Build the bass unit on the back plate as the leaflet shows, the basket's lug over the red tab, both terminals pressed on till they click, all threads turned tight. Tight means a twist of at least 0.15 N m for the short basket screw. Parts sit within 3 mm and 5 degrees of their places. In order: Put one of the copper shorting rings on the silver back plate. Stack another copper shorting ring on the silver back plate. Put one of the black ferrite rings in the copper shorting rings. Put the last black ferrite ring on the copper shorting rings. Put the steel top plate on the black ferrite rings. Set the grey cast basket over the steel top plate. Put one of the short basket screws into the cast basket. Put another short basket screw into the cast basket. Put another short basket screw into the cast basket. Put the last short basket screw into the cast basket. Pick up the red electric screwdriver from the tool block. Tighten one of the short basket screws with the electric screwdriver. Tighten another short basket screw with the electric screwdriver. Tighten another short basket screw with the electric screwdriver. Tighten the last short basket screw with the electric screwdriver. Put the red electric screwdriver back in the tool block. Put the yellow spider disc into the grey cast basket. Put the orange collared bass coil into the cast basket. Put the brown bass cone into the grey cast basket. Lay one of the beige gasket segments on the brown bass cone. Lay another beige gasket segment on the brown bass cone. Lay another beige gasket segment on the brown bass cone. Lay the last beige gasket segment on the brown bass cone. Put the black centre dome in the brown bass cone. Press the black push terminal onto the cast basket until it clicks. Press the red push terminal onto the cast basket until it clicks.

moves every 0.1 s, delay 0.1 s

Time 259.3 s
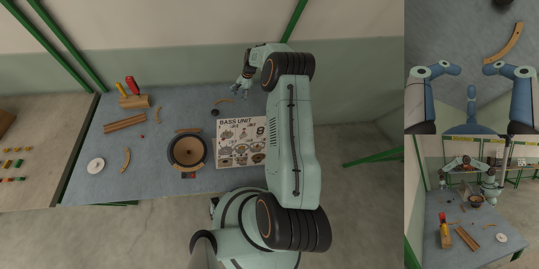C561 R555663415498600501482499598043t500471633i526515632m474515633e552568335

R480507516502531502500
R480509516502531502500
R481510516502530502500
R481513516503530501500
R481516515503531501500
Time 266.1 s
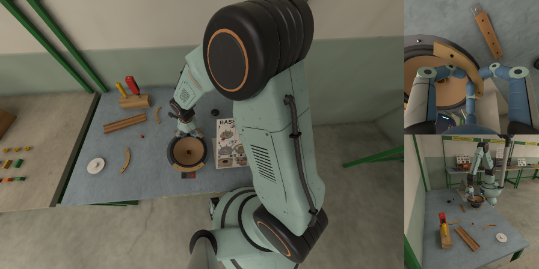C561 R479660342500600507584496554024t500481631i519512632m483508631e514528297

R500480501
R500477504
R500483514499500500500
R500494526
R501505539498500499500
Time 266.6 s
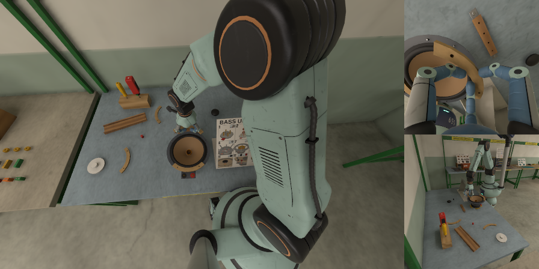C561 R479651345500600506584497554024t500481631i519512632m483508631e517525295

R500513547
R501520550499500500500
R501524550499500500500
R501528548499500500500
R500532545499500501500
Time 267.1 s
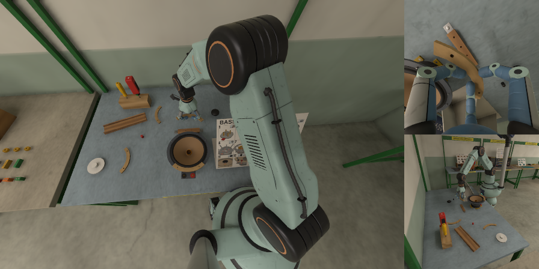C561 R479659369501600503584498554024t500481631i519512632m483508631e514540311

R500536541499500501500
R501540537499500500500
R501541525
R500540514
R499531506
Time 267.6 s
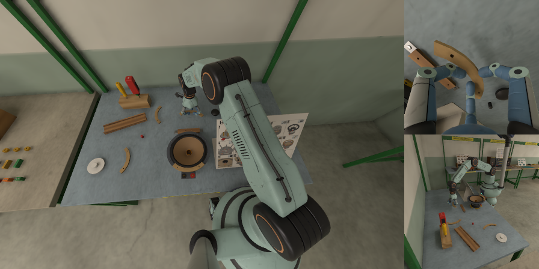C561 R480681389501600499584500554024t500481631i519512632m483508631e512569328

R500522501
R500514500
R500510500
hold
R500502499t500502500i495497498m503501499
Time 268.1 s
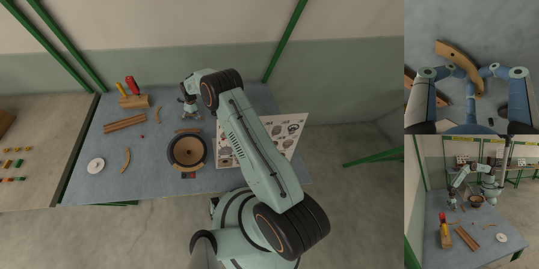C561 R480690391501600500584500554024t500481631i519511632m483507631e511575329

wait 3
R500502500
R500503500
R500500500m502501500
hold
hold
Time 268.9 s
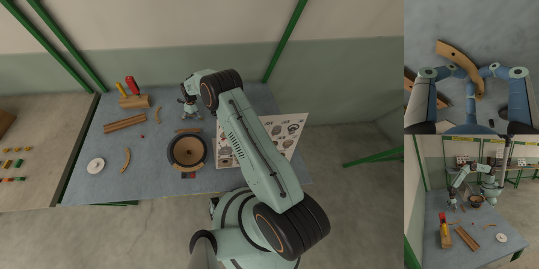C561 R480690390501600500584499554023t500482631i519512632m483508631e511574329

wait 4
Rt500499500i497498499m500502500
Rt500493501i502501500m496505501
Rt500489503i506503501m492507502
Rt500490501i507503500m492507502
Ri506503500m493505501
Ri503501500m497502500
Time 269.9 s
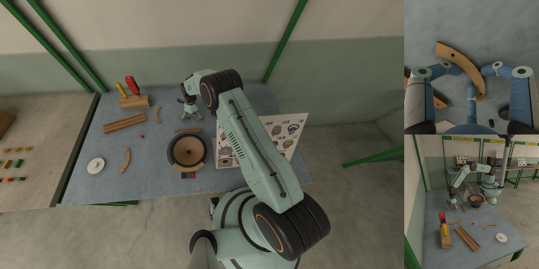C561 R480690390501600500584499554041t500471633i525514632m476514633e511575329

Ri501500500
hold
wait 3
R500489500500501500500
R500478500499503500500
R500474500499504501500
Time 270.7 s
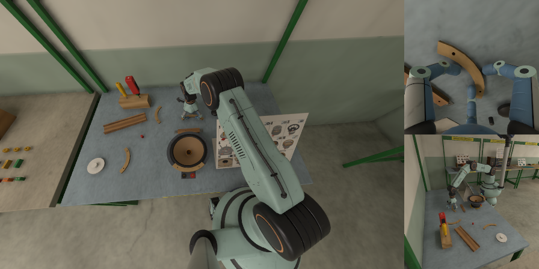C561 R480686390501600500585500552043t500470633i526514632m474515632e511571328

R499479501500504501500
R499493500500503500500
R500506500
R500508500
hold
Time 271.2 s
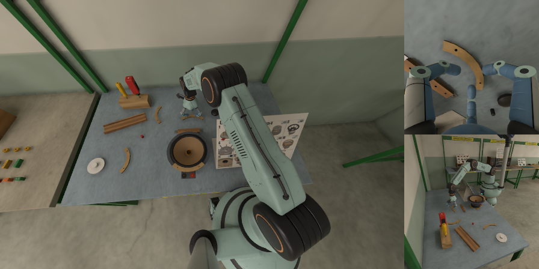C561 R480682390500600499588500548043t500470633i526514632m474515632e512569328

hold
hold
R500507500500499500500
R501514501500498500500
R501516501
R501514500500499500500
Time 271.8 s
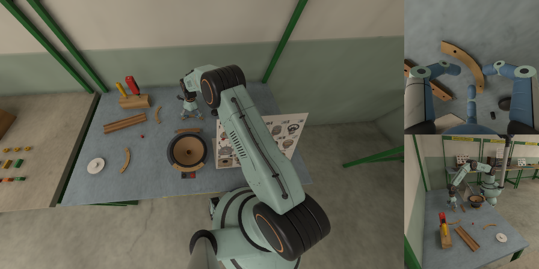C561 R480686391500600499587500550043t500470633i526514632m474515632e511573329

R500511500
R500508500
R500505500
hold
hold
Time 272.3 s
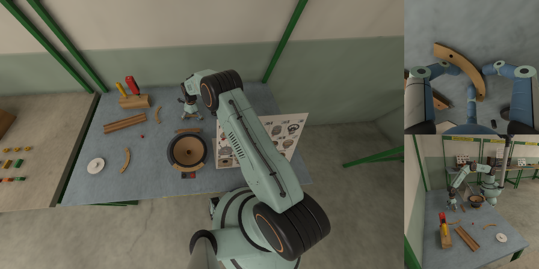C561 R480691391500600499586500550043t500470633i526514632m474515632e511575330

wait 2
R500501500i499501501
R500502500
Rt500507500i495498500m505497500
Rt500502500i499500500m501499500
R500502499t500503499i496498499m503498499
Rt500503498i495497498m504497498
R500502500t500503499
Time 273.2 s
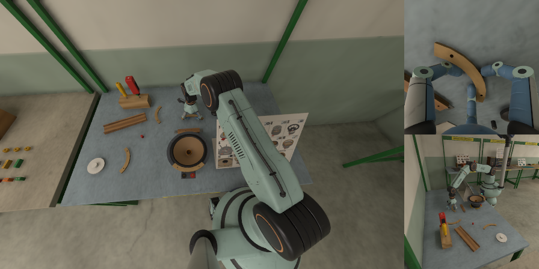C561 R480691391500600500586500550036t500474632i523513631m477513632e511575330

R500502500
Rt500502500m503499499
Rt500502500i497498499
R500502500t500502500
Rt500502500m503499500
Rt500502500
hold
Rt500502500i496497499
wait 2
